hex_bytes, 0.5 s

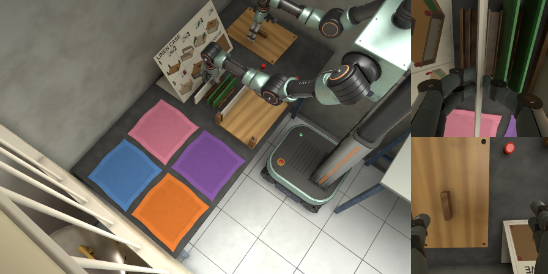R 234 1405 1144, 0 100 0, -62 0 -79, 126, tips 0 -75 146, 12 74 147, -12 74 147. L -14 1440 873, -5 100 4, 79 6 -61, 2, tips 0 10 145, 12 -9 146, -12 -9 147. Base. Camera 2368, -2 93 38, 100 2 0

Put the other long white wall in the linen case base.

8008008008008008000008008008008008008008008008008148C8589800800800FFF800800800800800800800800800800800800
